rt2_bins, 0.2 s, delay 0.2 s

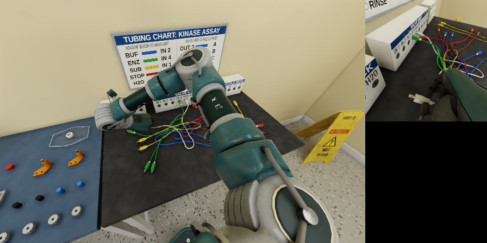R 576 -197 54, 44 -12 -89, -38 -92 -7, 1, tips 18 36 106, 18 58 107, 6 46 62, -10 43 56, -22 42 50. Base. Head -41 46. Camera 115 -55 537, 53 -45 -72, -65 -76 0

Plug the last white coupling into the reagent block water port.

0 142 119 123 128 128 128 255 128 128 128 128 128 128 128 128 128 128 128 128 128 128 128 128 128 128 128 128
